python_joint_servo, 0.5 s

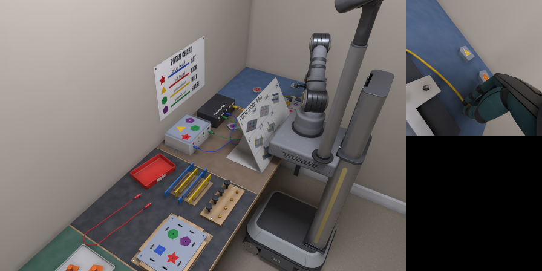R joints 66 38 -7 118 10 -13 -1, 190 -432 28, 0 0 -100, 17 -99 0, 4, tips 13 26 104, 20 43 106, 1 43 104. Torso joints 577. Base. Camera -165 1268 1093, 42 -64 -64, -84 -54 -1
arm.servo_j([1.160, 0.658, -0.118, 2.067, 0.174, -0.223, -0.009])
arm.gripper.move(0.004)
arm.move_thumb(0.013, 0.026, 0.104)
arm.move_index(0.020, 0.043, 0.106)
arm.move_middle(0.001, 0.043, 0.104)
torso.move(0.577)
base.move(0.000, 0.000, 0.000)

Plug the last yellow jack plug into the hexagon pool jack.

arm.servo_j([0.670, 0.417, -0.453, 2.044, 0.206, 0.069, -0.069])
arm.gripper.move(0.000)
arm.move_thumb(0.015, 0.049, 0.095)
arm.move_index(0.016, 0.030, 0.100)
arm.move_middle(0.004, 0.034, 0.100)
